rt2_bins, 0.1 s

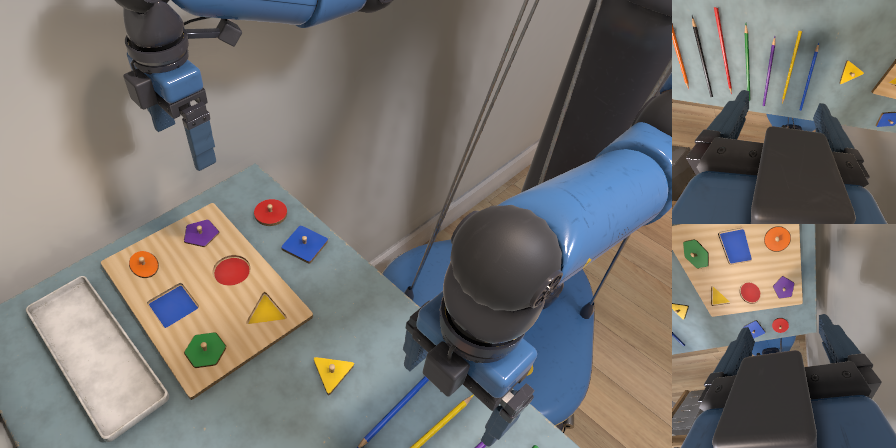R 583 -259 982, 0 0 -100, 0 -100 0, 94. L 559 208 936, 0 0 -100, 0 -100 0, 94. Camera 810 312 1477, -43 -49 -76, -75 66 0

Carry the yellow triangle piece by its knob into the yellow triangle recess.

0 128 128 119 128 128 128 0 128 128 120 128 128 128 0
